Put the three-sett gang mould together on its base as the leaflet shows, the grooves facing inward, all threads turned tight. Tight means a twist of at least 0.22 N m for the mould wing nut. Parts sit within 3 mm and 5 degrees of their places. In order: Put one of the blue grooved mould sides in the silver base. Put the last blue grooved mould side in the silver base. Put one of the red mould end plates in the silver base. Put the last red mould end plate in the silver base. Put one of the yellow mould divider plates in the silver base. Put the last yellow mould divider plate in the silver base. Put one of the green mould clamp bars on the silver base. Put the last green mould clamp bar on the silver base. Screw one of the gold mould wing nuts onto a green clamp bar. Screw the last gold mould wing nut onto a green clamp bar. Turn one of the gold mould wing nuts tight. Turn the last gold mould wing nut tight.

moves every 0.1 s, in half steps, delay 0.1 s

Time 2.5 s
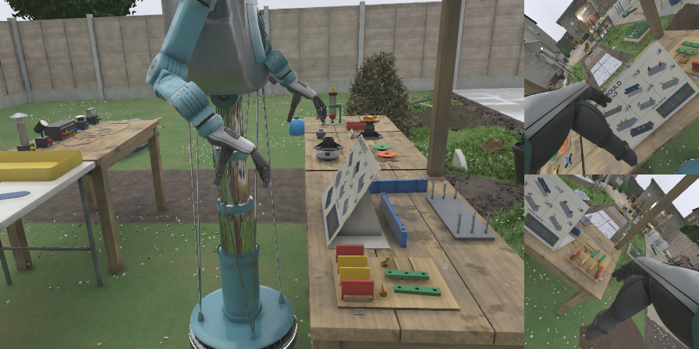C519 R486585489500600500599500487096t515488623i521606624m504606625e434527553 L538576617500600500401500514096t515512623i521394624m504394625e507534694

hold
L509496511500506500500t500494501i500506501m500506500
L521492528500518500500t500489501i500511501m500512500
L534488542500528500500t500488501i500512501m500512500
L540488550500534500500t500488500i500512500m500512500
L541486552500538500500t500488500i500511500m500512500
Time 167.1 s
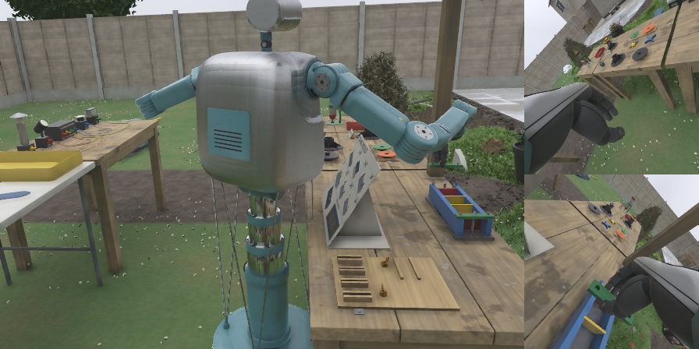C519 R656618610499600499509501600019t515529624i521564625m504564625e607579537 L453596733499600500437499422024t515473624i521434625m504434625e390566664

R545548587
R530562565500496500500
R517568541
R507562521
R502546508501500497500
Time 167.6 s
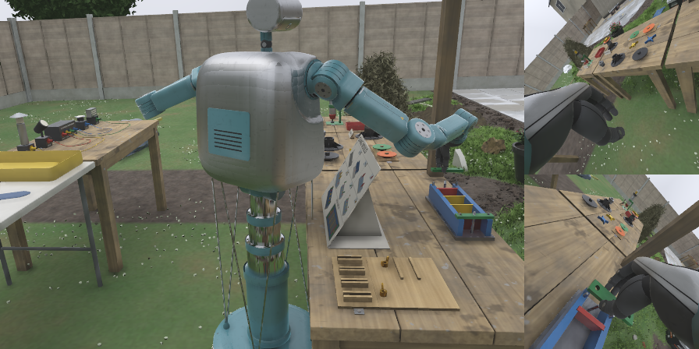C519 R666631628499600498507502600019t515529624i521564625m504564625e612582561 L453596733499600500437499422024t515473624i521434625m504434625e390566664

R501524502
hold
R498502501
R498500501
hold
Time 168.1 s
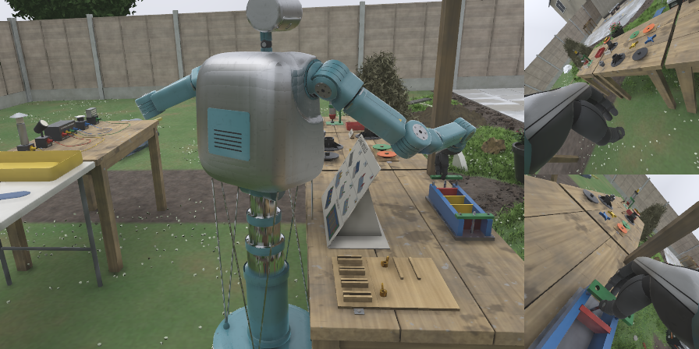C519 R666637629500600499507501600019t515529624i521564625m504564625e611584564 L453596733499600500437499422024t515473624i521434625m504434625e390566664

hold
hold
R500504500502500499500
R500508500501502497500
R497508499
R498506501
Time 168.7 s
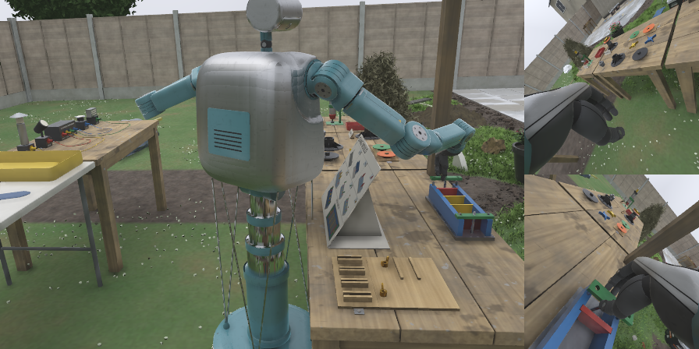C519 R666638629501600499508501600019t515529624i521564625m504564625e611585563 L453596733499600500437499422024t515473624i521434625m504434625e390566664

R500506500
R500508500
R500510500
R500512500
R500514500
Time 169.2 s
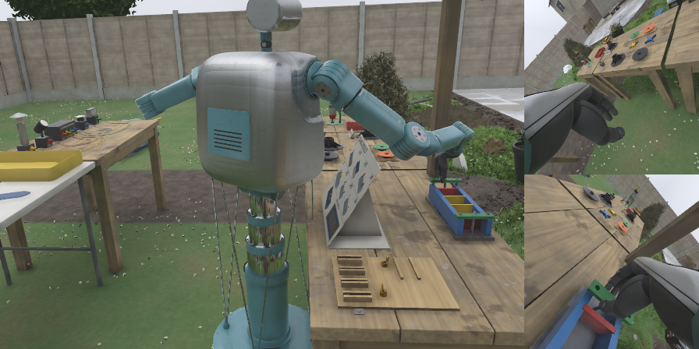C519 R666641629501600499508501600019t515529624i521564625m504564625e610585564 L453596733499600500437499422024t515473624i521434625m504434625e390566664

R500514500
R500514500
R500512500
R500508500
hold
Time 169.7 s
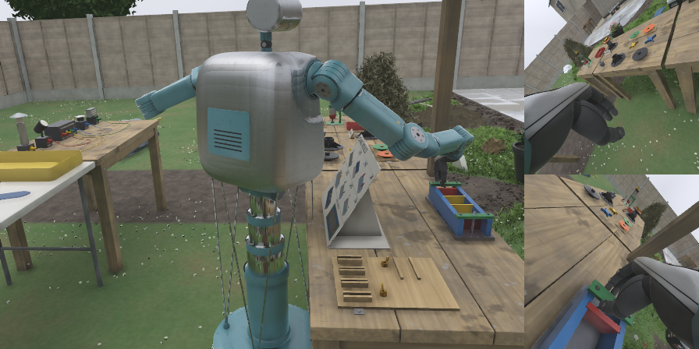C519 R666644629501600499508501600019t515529624i521564625m504564625e610586565 L453596733499600500437499422024t515473624i521434625m504434625e390566664

hold
Rt500509498i499494498m500497499
Rt500503500i500498500m500499500
Rt500499500i500501500m500501500
Rt500499500i500502500
Rt500499500i500502500m500502500
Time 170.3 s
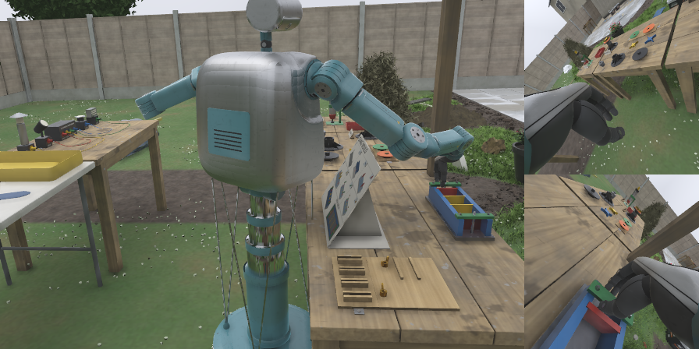C519 R666644629501600499508501600022t515528625i521565626m504565625e610586565 L453596733499600500437499422024t515473624i521434625m504434625e390566664

Rt500498500i500502500m500503500
Rt500496500i500503500m500504500
Rt500497500i500504500
hold
hold
hold
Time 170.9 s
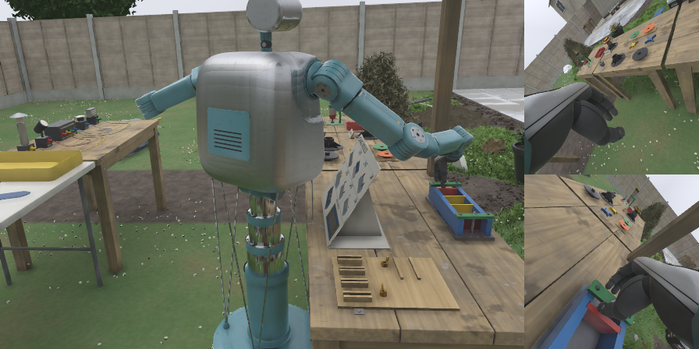C519 R666644629501600499508501600029t515525624i521569626m504569625e610586565 L453596733499600500437499422024t515473624i521434625m504434625e390566664

Rt501498500
hold
hold
hold
R500478500t499500500i500499500
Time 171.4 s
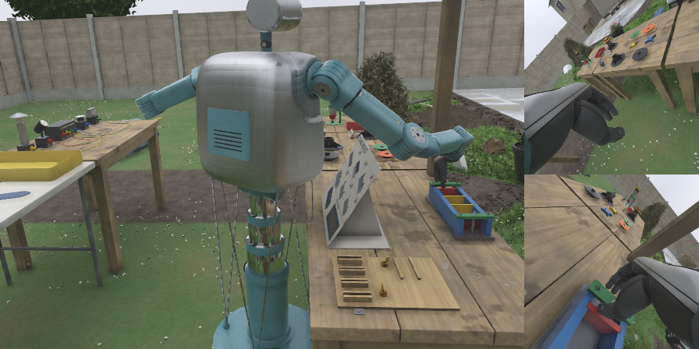C519 R666644629501600499508501600031t516524624i521570626m504569625e610586565 L453596733499600500437499422024t515473624i521434625m504434625e390566664

R499454498t500505499i500496499m500498499
R498436486500498500500t500509498i500494499m500497499
R495434465500496500500t500501500i500499500m500499500
R490448434500494500500
R486466407501492502500
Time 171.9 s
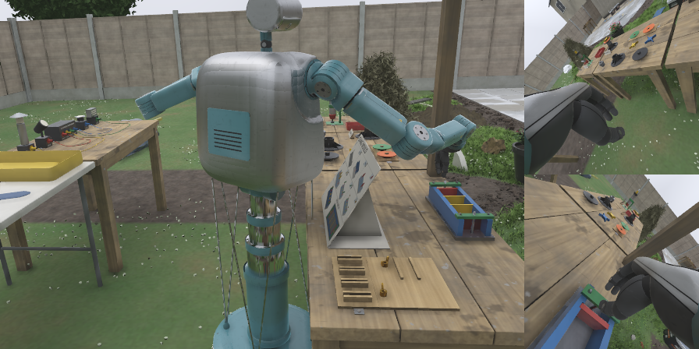C519 R666633626501600499507501600022t515529623i521566625m504567625e611583558 L453596733499600500437499422024t515473624i521434625m504434625e390566664

R483484391501492502500i500501500
R483496387501490502500i500501500
R482504385500490500500
R483506387500490500500e466488432
R479508387498490501500e464492440
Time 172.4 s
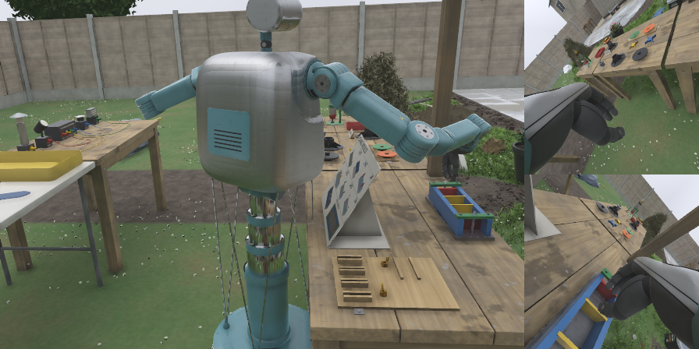C519 R662628599501600500499500600027t515526624i521568625m504568625e606578536 L453596733499600500437500422024t515473624i521434625m504434625e390566663

R474508386499490503500
R469508389499490503500
R461508390498490501500
R450508395498490501500
R441510400498490501500
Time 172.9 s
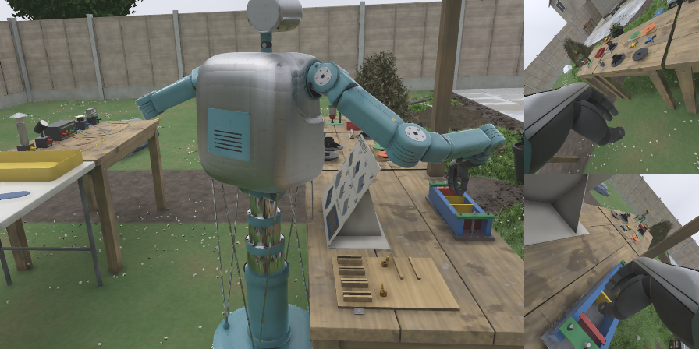C519 R655630569501600500490500599027t515526624i521568625m504568625e595577521 L453596733499600500437500422024t515473624i521434625m504434625e390566664

R432510406498488501500
R426510411499488503500
R419508419499490503500
R410508425499490503500
R406508433498490501500
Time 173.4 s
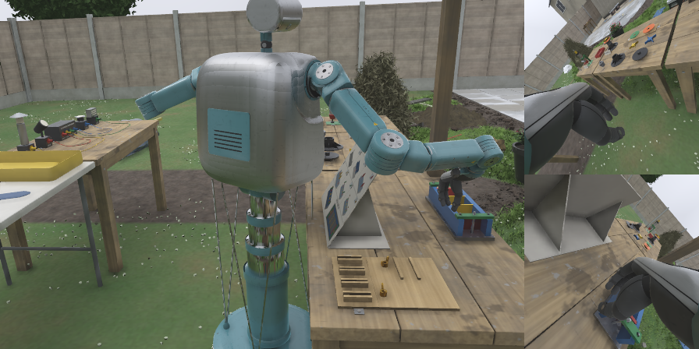C519 R637632545501600500480500598027t515526624i521568625m504568625e576578510 L453596733499600500437500422024t515473624i521434625m504434625e390566664

R402508439498490501500e413488474
R398508446501490502500
R397506448501490502500
R396508451499490503500
R398510450498490501500
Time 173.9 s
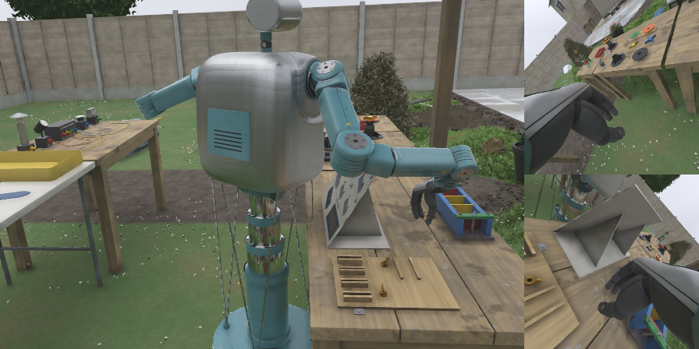C519 R611633529501600500471500596027t515526624i521568625m504568625e552575504 L453596733499600500437499422024t515473624i521434625m504434625e390566664

R400518449500492500500e414504515
R404530454501492502500e424510522
R425546466501494502500
R447556476499494503500
R474554488
